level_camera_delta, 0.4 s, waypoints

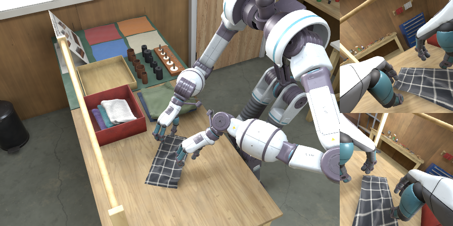R -59 1115 959, -9 98 -16, -74 -17 -65, 46, tips 21 25 153, 30 91 155, 6 91 154. L 34 1116 826, -19 98 -1, 88 17 44, 46, tips 21 -25 154, 30 -91 154, 6 -91 155. Base. Camera 1221, -3 71 71, 100 4 0

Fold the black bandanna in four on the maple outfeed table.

R472517469507444489501t500500500 L484518543510455494500t500500500i500500500m500500500 B500500500
